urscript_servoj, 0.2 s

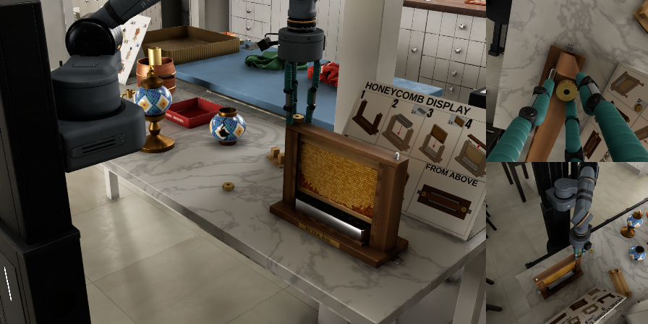R joints -52 94 44 69 -22 78 -37, 494 -181 988, 1 0 -100, 46 89 0, 39. Torso joints 784. Base. Camera -420 -992 1424, 61 67 -42, 74 -67 1
servoj([-0.9097, 1.6468, 0.7689, 1.2074, -0.3839, 1.3697, -0.6507])
rq_move(177)
set_torso([0.784])
set_base([0.000, 0.000, 0.0000])

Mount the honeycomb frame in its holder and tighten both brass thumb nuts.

servoj([-0.8803, 1.6143, 0.7481, 1.2408, -0.3851, 1.3539, -1.1043])
set_torso([0.782])
